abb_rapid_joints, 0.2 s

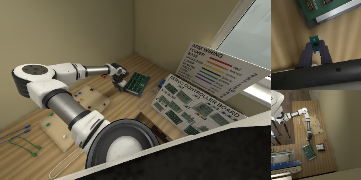R joints -47 105 117 110 83 60 -8, 698 -14 68, -1 0 -100, -77 -64 0, 18. Torso joints 688. Base. Head -15 55. Camera 240 -19 689, 56 -15 -82, -26 -97 0
MoveAbsJ [-46.6,105.2,116.8,110.1,83.4,60.4,-7.6], vmax, fine, tool0;
g_MoveTo 17.8;
Set_torso [688.2];
Set_base [0.0,0.0,0.0];
Set_head [-15.0,54.9];

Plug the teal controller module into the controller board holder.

MoveAbsJ [-37.8,104.1,116.2,108.1,83.4,61.3,-20.1], vmax, fine, tool0;
g_MoveTo 0.3;
